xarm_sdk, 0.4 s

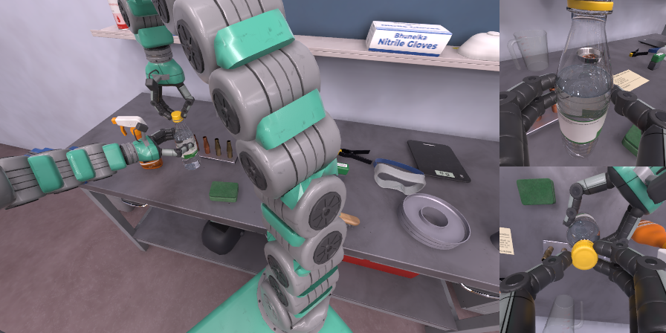R 560 -188 274, 0 0 -100, 65 76 0, 21, tips 0 -19 144, 12 19 146, -12 18 145. L 562 -185 175, 7 -98 -21, -100 -7 0, 52, tips 0 36 145, 12 -34 146, -12 -34 147. Camera 15 -48 592, 56 -41 -72, -60 -80 0
right.set_servo_cartesian([560.3, -188.0, 274.2, -179.9, 0.2, 139.4])
right.set_gripper_position(140)
right.move_thumb(0.0, -19.0, 144.5)
right.move_index(11.5, 19.2, 145.5)
right.move_middle(-11.5, 18.5, 145.3)
left.set_servo_cartesian([562.0, -184.7, 175.2, -179.5, -78.1, -86.7])
left.set_gripper_position(353)
left.move_thumb(0.0, 35.5, 144.9)
left.move_index(11.5, -34.0, 146.3)
left.move_middle(-11.5, -34.0, 146.5)

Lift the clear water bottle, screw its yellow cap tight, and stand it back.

right.set_servo_cartesian([559.6, -186.3, 273.5, -180.2, 0.3, 91.5])
right.set_gripper_position(41)
right.move_thumb(0.0, 10.9, 129.8)
right.move_index(11.5, -7.3, 133.7)
right.move_middle(-11.5, -5.6, 135.3)
left.set_servo_cartesian([562.1, -184.3, 176.2, -179.1, -78.1, -87.0])
left.set_gripper_position(251)
left.move_thumb(0.0, 3.0, 134.3)
left.move_index(11.5, -7.9, 139.3)
left.move_middle(-11.5, -7.9, 139.5)
